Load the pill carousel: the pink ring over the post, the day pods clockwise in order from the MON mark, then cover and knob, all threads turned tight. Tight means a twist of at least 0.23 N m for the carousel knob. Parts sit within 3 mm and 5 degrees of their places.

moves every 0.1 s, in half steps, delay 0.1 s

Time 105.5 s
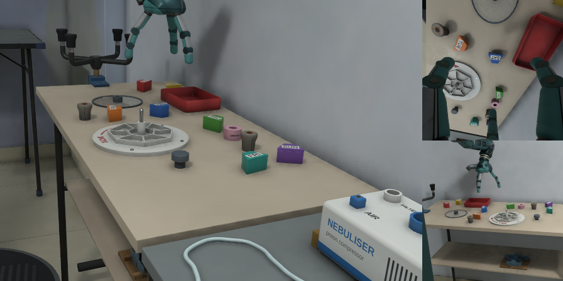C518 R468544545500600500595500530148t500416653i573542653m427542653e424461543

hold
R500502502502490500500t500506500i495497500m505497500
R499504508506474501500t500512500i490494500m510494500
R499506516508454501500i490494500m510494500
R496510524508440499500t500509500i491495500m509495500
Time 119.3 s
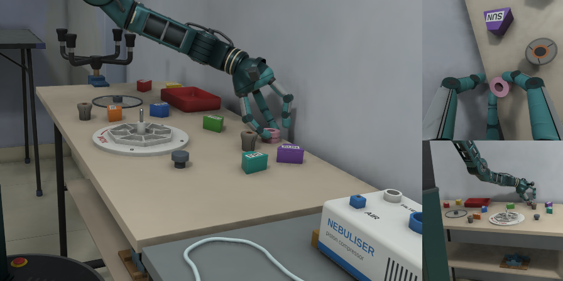C518 R534575508549583474426556538039t500475652i525515653m475515653e435506524

R500458500i495497499e497464499
R500448500i495497498m505497499e491462499
R498450501m505497498e491464499
R500456500i495497497m506497498e496462500
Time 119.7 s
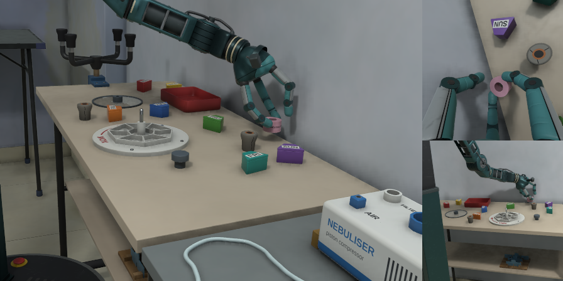C518 R534566508549583474426556538039t500474653i525514654m475515654e433497524

R500462500e500460500
R500464500i494497498m506496498e502458499
R500470500i494496498e506454500
R500482500m507496497e509466501
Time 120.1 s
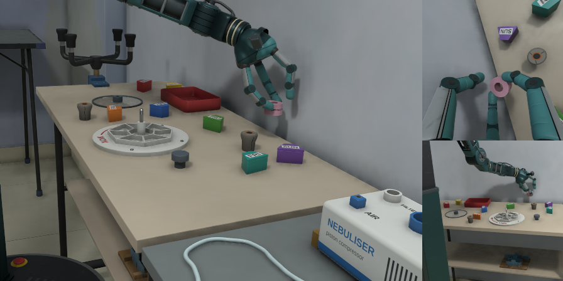C518 R534559508549583474426556538039t500474653i525514653m475514653e434491524

Ri493496497
R500502500m508495497
Ri492496497
Rm508495497
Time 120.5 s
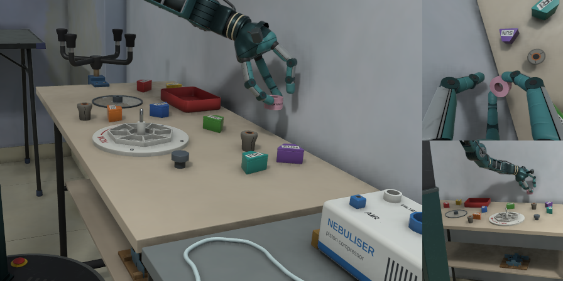C518 R534557508549583474426556538039t500474653i525514653m476514653e435486524

Ri492495497
R495494498500502500500m509495496
R486488497500504500500i491495497
R455486494503512501500
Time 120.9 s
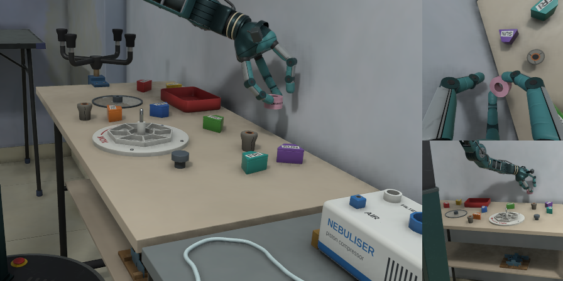C518 R533556508549583473427556539039t500474653i525514653m476514653e434487524

R423488490503520503500i490494497m509495497
R396494487503526503500m510494497
R382496484503530501500
R377498482501532502500i490494496m510494496
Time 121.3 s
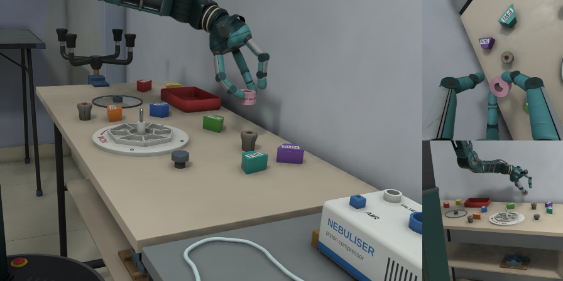C518 R515554505543584468433554551038t500474653i524514653m476514653e419494523

R376500480501532502500i489494496
R377502482500532500500m511494496
R377500482497532499500
R379500481497532499500
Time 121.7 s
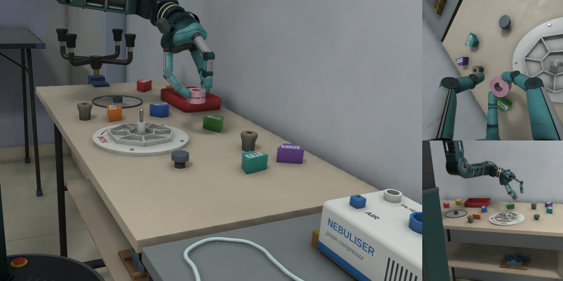C518 R484554501533585458448553567038t500474653i524514653m476514653e394498520

R383500482497532499500i488493495m511493495
R408504485497526499500
R440508489497516499500m512493495
R470508495497508499500i487493495
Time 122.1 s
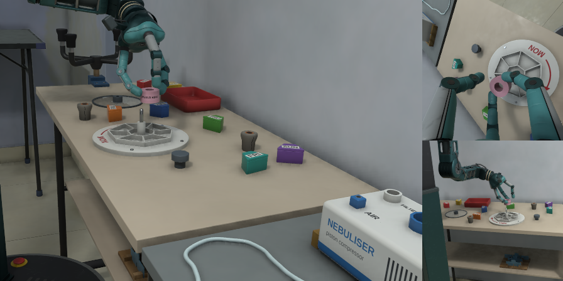C518 R465554498526584452461554574038t500474653i524514653m476514653e384498517

R491506499
R500504500i487492494
hold
Rm513493495
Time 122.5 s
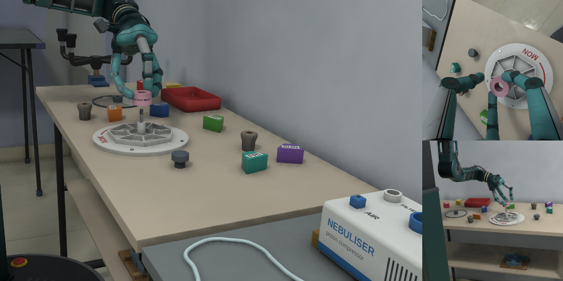C518 R462556497526583451463555575038t500474653i524514653m476514653e382498516

Ri486492494
hold
R500504500
R500510500m514492494
R500518500i486492494
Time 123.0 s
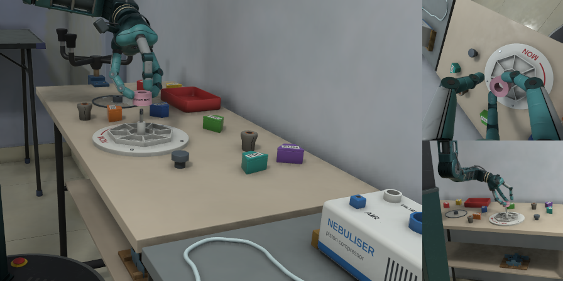C518 R462556497526583451463555575038t500474653i524514653m476514653e382498516

R500526500
R500530500i485492494
R502530499m515492494
R500522500
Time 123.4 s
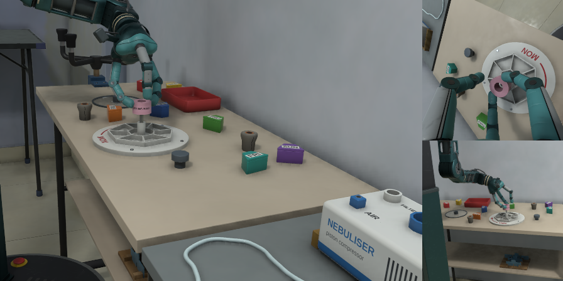C518 R462561497526583451463555575038t500474653i524514653m476514653e384498516

R500514500i485491493
R500506500m515491494
hold
Ri484491493
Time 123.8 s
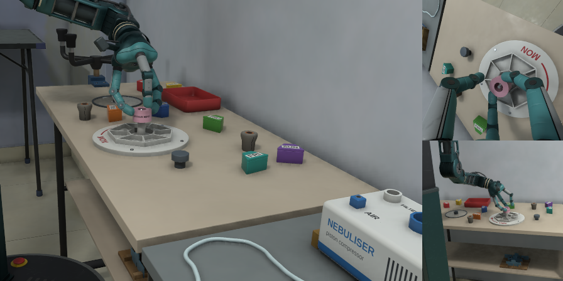C518 R462564497526583451463555575038t500474653i524514653m476514653e385498517

Rm516491493
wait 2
R498502501503502501500m517490493
R498504501
R500506500i483490493
R500508500
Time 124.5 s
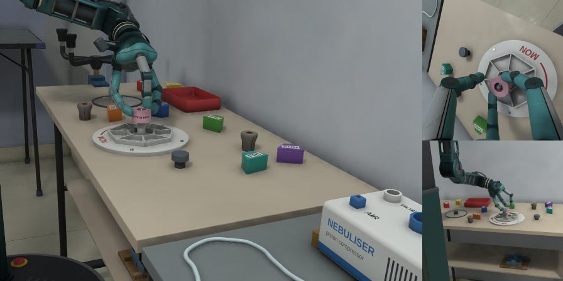C518 R462565497525584452463554576038t500474653i524514653m476514653e385498517

R500508500m517490492
R500506500
Rm518490492
hold
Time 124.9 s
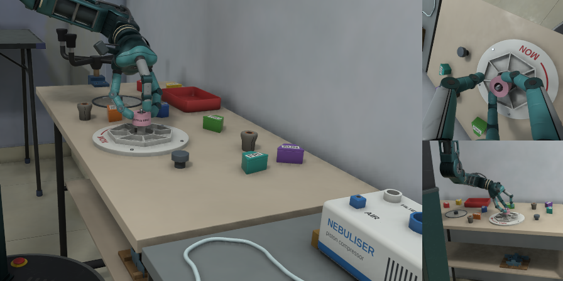C518 R462567497525584452463554575038t500474653i524514653m476514653e386498517

Ri482490492
hold
Rm518489492
R500502500
R500504500
R500506500
R500512500i481489491m519489491
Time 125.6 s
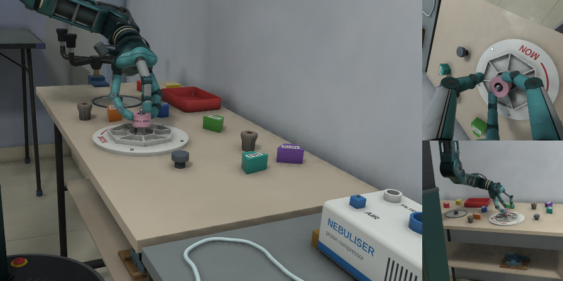C518 R462567497525584452463554576038t500474653i524514653m476514653e386498517

R500518500
R500522500
R500522500
R500516500m520489491
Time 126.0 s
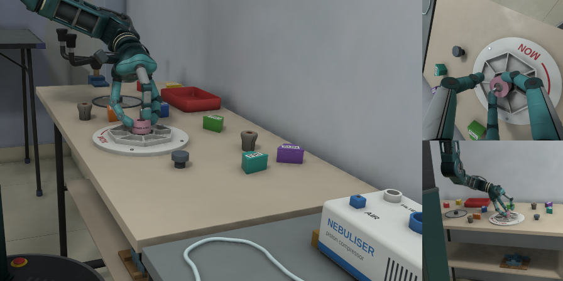C518 R462571497525584452463554575038t500474653i524514653m476514653e388498518

R500510500
hold
R500502500i480489491
hold
